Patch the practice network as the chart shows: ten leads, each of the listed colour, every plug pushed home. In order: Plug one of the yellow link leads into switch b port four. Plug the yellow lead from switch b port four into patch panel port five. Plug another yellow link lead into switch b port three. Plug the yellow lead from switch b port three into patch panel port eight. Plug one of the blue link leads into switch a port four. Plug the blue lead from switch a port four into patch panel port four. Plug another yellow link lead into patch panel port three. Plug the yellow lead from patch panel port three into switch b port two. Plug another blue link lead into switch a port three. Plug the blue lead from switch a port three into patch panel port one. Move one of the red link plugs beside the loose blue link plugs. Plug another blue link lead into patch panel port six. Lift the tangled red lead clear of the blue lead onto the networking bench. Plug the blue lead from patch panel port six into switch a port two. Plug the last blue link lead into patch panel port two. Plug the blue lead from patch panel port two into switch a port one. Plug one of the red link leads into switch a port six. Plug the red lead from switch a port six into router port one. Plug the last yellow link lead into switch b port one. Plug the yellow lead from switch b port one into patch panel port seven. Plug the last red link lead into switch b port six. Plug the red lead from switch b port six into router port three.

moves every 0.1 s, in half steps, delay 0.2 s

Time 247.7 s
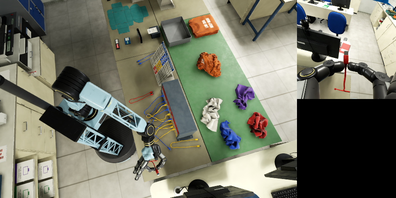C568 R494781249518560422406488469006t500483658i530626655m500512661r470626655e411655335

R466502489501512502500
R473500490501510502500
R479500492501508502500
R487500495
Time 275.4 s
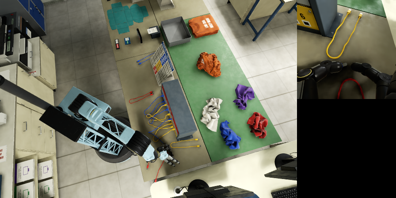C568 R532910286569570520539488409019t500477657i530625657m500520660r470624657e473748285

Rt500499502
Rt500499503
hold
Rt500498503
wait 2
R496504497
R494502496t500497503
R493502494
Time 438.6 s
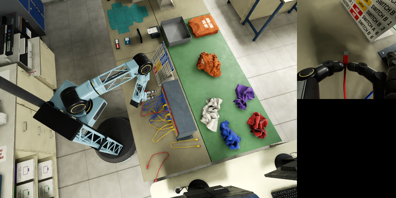C568 R473903434526570567596485478006t500482658i530607670m500511660r470607670e477745417

Ri500515490r500515490
Rr500515490
Ri500514489r500512490
hold
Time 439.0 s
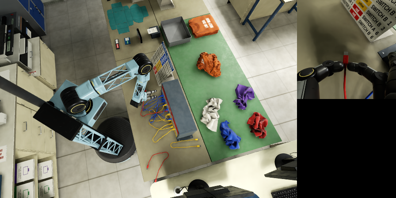C568 R473903434526570567596485478006t500482658i530618663m500511660r470618663e477745416

Rr500505495
Rr500506495
hold
hold
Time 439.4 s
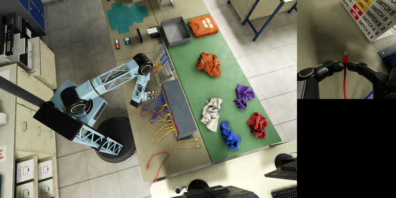C568 R473903434526570567596485478006t500482658i530626656m500511660r470621661e477745416

hold
R500470500500502500500
R503440496498504501500
R510414484499512503500e500414491
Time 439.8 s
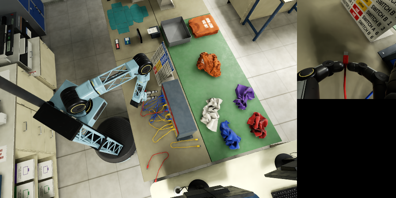C568 R472902434526570567596485478006t500482658i530626656m500511660r470624657e477745416

R516410468501520502500e504412480
R523422456501528502500e508426470
R528442447502534504500e513446461
R531458443502538504500
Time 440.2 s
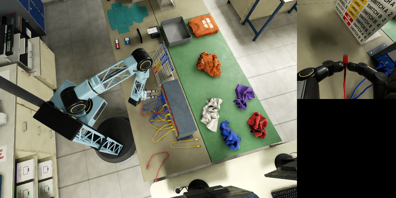C568 R476884429534570563593486465006t500482658i530626656m500511660r470624657e478726413

R532464441502540504500
R532466441502540504500
R530470442502538504500
R530472442501538502500
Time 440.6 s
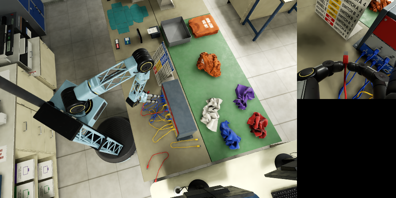C568 R481877418546571554582489444006t500482658i530626656m500511660r470624657e480720406

R531474443501538502500
R530474442501540502500e504470471
R530474442501540502500e502470472
R531478443501538502500e503472470
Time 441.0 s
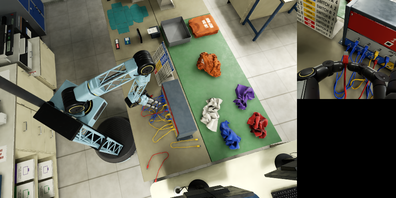C568 R489870404559571538561492421006t500482658i530626656m500511660r470624657e483712396

R533482443504538503500e503474470
R534488442504540503500e503478470
R540494448501538502500
R558508468500528500500
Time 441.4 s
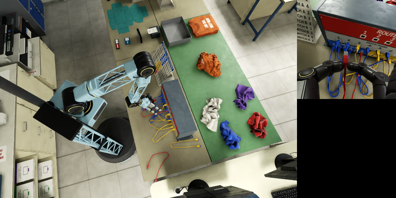C568 R496867392565572523538495407006t500482658i530626656m500511660r470624657e484707390

R575522491500518500500
R576522506
R558514510
R530504508
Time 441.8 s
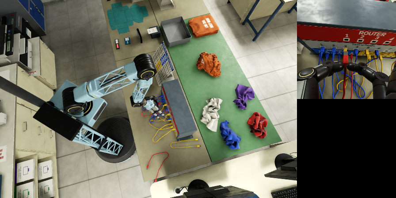C568 R509870388568572513524496403006t500482658i530626656m500511660r470624657e485707386

hold
hold
R500500500500502500500
hold
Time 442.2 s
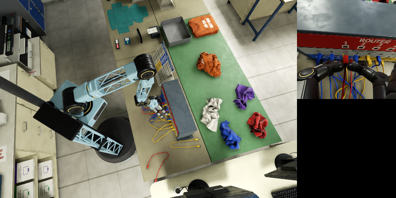C568 R513870389568572513524495403006t500482658i530626656m500511660r470624657e485707386

hold
hold
hold
hold
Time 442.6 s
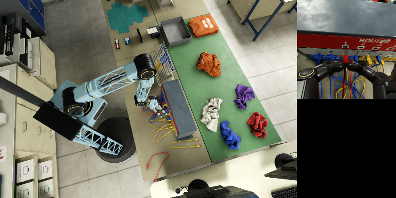C568 R513870389568572513523496403006t500482658i530626656m500511660r470624657e485707386

hold
hold
hold
R509500505501498502500
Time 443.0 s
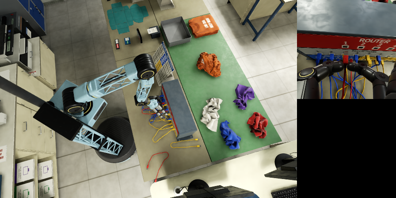C568 R513870389568572513523495403006t500482658i530626656m500511660r470624657e485707386

R518502509
R517500508501500502500
hold
hold
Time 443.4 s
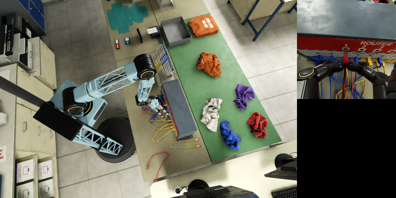C568 R516871390567573514524496403006t500482658i530626656m500511660r470624657e485706386

hold
hold
R503502501
R505502502
R507500501
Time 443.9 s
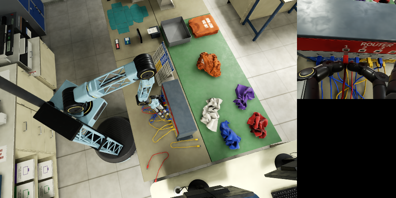C568 R516870390567573513523496403006t500482658i530626656m500511660r470624657e484706386

R508500503
R508500503
R507500501
hold
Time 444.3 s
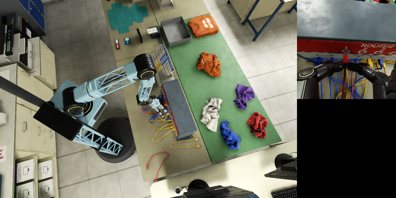C568 R518871391567573513523496403006t500482658i530626656m500511660r470624657e484706386

hold
R503500501
hold
hold
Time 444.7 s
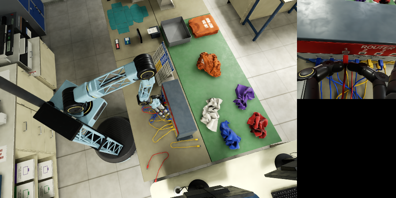C568 R518871391567573513523496403006t500482658i530626656m500512660r470624657e484706386

R508500503501500493500
R512502503503500488500
R518504505503500488500
R520504506504498489500
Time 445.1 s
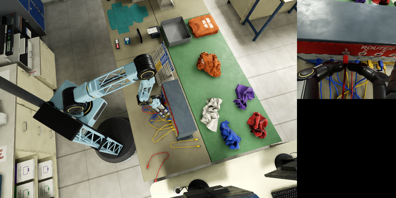C568 R519871391569571514523496403006t500482658i530626656m500512660r470624657e485706386

R520504506
R520504506500500496500r500503497
R520502506
R512502503
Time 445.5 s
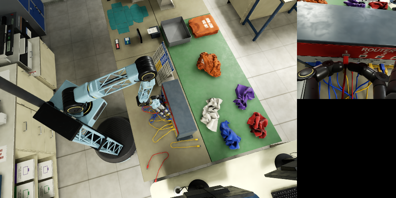C568 R521871392573567516524497403007t500482657i530626656m500512659r470624657e486711386

hold
hold
hold
R511502504m500489495
R505500502t500503499m500494498r500501499
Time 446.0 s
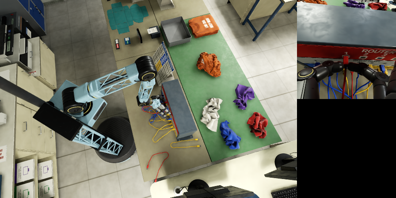C568 R521871392573566515524496403007t500482657i530626656m500512659r470625657e486711386

R497500499t500499500m500499500r500501500
R497500499m500501500
R495498498t500499500
R482492495t500498500m500502500r500499501
R465484486t500497500m500505500r500501500
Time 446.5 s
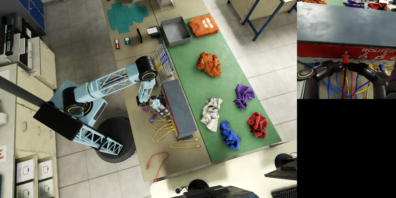C568 R521871392573566515524496403008t500481657i530626656m500513659r470625657e486711386

R448478465498500501500t500494501i500499501m500508501e498484496
R439478440496500502500t500491501m500511500
R448486414493502503500t500488502m500512500
R465496397491504504500t500488501m500512500
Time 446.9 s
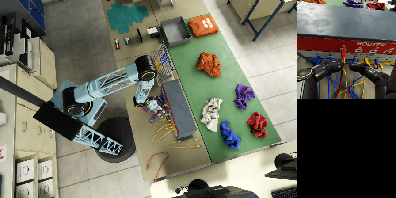C568 R513868387573567515524495403017t500477657i530626656m500518660r470625657e486709386

R478502389489504505500t500488505m500512503
R479504395489502505500t500488510m500512508
R481504414491502504500t500487514m500510511
R487504435493504503500t500488514m500511515e506506475
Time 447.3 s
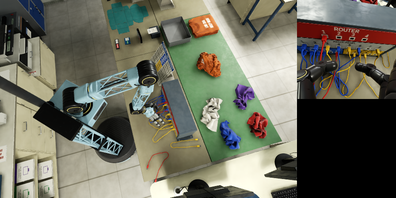C568 R506867366571570509522490403045t500464660i530625656m500533661r470624658e488709377

R495502465t500488509m500511511e502502490
Rt500489504m500511506e499502503
R499500498500500500500t500489501m500510502
Rt500489499m500511500
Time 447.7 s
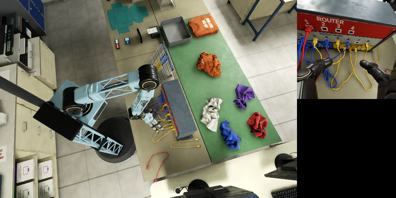C568 R504868354570571505521486403076t500448676i530625657m500548677r470624658e489710371

R500500500t500489499m500511500
Rt500489500m500512500
Rt500489500m500512500
Rt500487500m500512500
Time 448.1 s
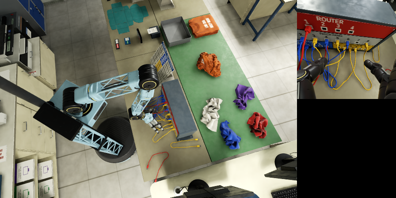C568 R504868354570571505521486403106t500433676i530625657m500563678r470624658e489710371

Rt500491500
Rt500496500
hold
Rt500501500
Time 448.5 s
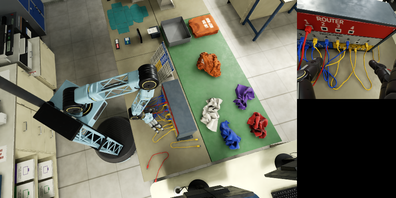C568 R504868354570571505521486403128t500422676i530625657m500574678r470624658e489710371

R504502485
R513504463500502500500
R524506438498502501500
R530508424498502501500
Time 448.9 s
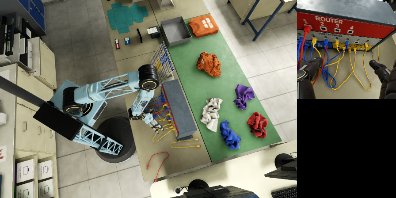C568 R505868351570571505520486403128t500423676i530625657m500574678r470624658e490710369

R532512412498504501500
R535512401498504501500
R539512395498504501500e504506434
R540512393499504503500e501506437
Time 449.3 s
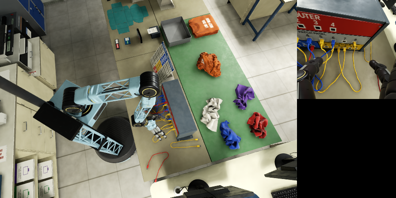C568 R510870337570572502519485403128t500423676i530625657m500574678r470624658e491711360

R539514395497504504500e500508438
R539512395496504502500e499508436
R539516395496504502500e499516436
R541524399498504501500e499524436
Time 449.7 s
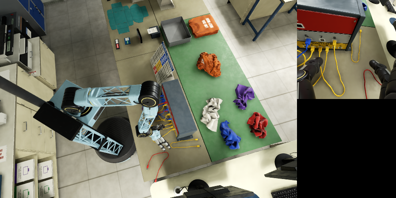C568 R519873315569573500516484403128t500423676i530625657m500575678r470623658e491713346

R544536406498504501500e500538438
R546550414498504501500e501552446
R546564425e504564456
R549574435500504500500
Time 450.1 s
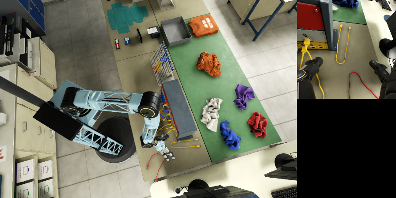C568 R529880292568573497514483402128t500423676i530625657m500575678r470623658e491720330

R546578452
R541580470
R532572489
R524562500
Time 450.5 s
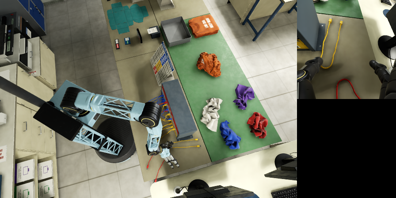C568 R537894282568573496513484402128t500423676i530625657m500575678r470623658e491732323

R513550505e502550510
R506538504
R502522504
R501508502
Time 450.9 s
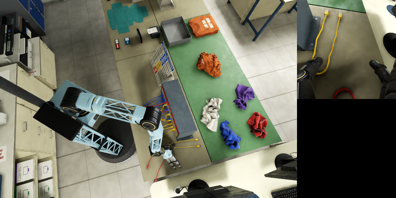C568 R542907281568573496513483402128t500423676i530625657m500575678r470623658e491747321

hold
hold
R489504501
R477504498
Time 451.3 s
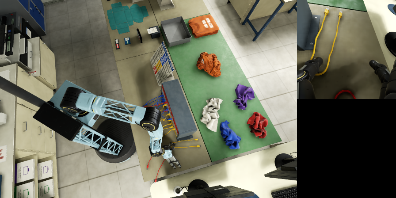C568 R542908281568573497512484402128t500423676i530625657m500575678r470623658e491748320

R464504495t500500499
R457502494
R449502491
R445500491
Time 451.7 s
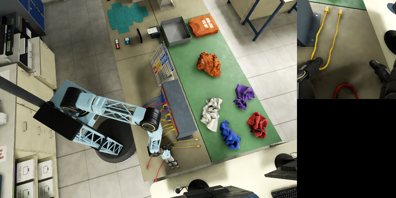C568 R538908281568573497512484402127t500424676i530625657m500575678r470623658e491748320

R440500491e499506498
R438500491t500499500
R438500491
R439500489
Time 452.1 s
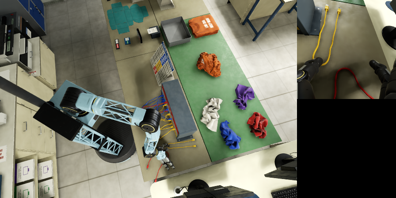C568 R525908279568573496512483402127t500424675i530625657m500575678r470623658e490748318

R440500491t500500501
R441500492
R440500491
R441500488
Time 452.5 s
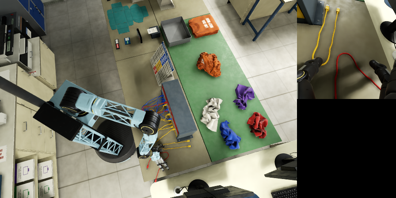C568 R515908277568573496512483402128t500423676i530625657m500575678r470623658e489749315

R441500488e495516489
R442500490e495518489
R442500490e492514479
R441500488e492512477
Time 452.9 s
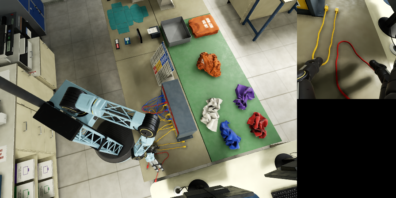C568 R503907275568573496512483402128t500423676i530625657m500575678r470623658e488751312

R442500485e489518476
R443500487
R443502487
R442500485
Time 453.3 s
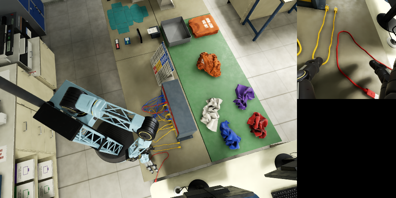C568 R491908272568573496512483402128t500423676i530625657m500575678r470623658e487754308

R449500486
R456500487
R465500492t500500499
R471500494
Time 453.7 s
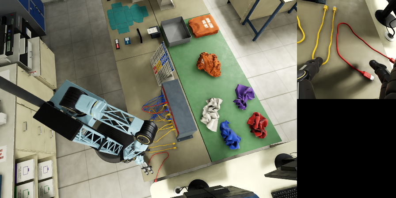C568 R480908269568573496512483402128t500423676i530625657m500575678r470623658e484757302

hold
hold
R500500500
hold
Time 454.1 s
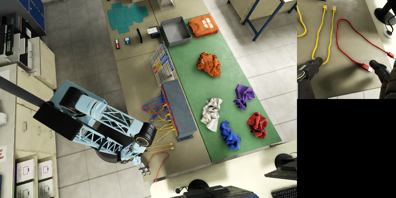C568 R475908268568573496512483402128t500423675i530625657m500575678r470623658e482759299

R500496500t500502501m500499500r500501499
R510482502t500505501m500496500
R519466508t500509501m500492500
R531450514t500511500m500490500
R536442521m500489500r500502498e518440534
R549452530t500506500m500489500e521444545
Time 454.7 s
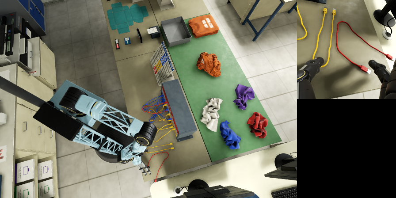C568 R477904269568573496512483402120t500427676i530625657m500571678r470623659e483756300

R557472542499498498500t500505500m500489500
R562490548501498497500t500506500m500489500
R562498548501498497500t500507500m500489499
R562504548501498497500t500509500m500488494
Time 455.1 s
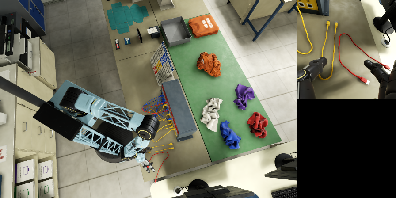C568 R486895275568573496513483402098t500436676i530625657m500557678r470622659e487745308

R563506550500498496500t500509500m500488489
R562506548t500509500m500489485e514498544
R562508548501500497500t500508498m500490487e511500541
R563510545501500497500t500509494m500491493e511498541
